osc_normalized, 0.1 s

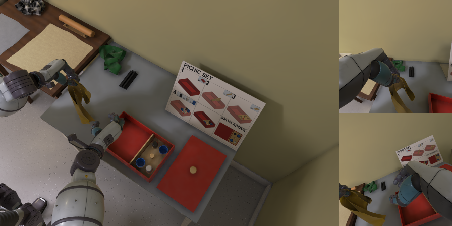R 581 -343 273, 39 68 -62, 87 -50 0, 40, tips 22 28 153, 30 88 154, 6 88 154. L 648 -134 311, 30 -26 -92, -85 -51 -13, 0, tips 20 -48 154, 29 -65 156, 5 -59 154. Base. Camera 328 -809 1287, 38 23 -90, 55 -84 1

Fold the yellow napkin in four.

[0.000, 0.000, 0.000, 0.000, 0.000, 0.000, 0.34, 0.000, 0.000, 0.000, 0.000, 0.000, 0.000, 0.000, 0.000, 0.000, 0.053, 0.024, 0.062, -0.043, 0.029, 0.001, 0.99, 0.000, 0.000, 0.000, 0.000, 0.000, 0.000, 0.000, 0.000, 0.000, 0.000, 0.000, 0.000]
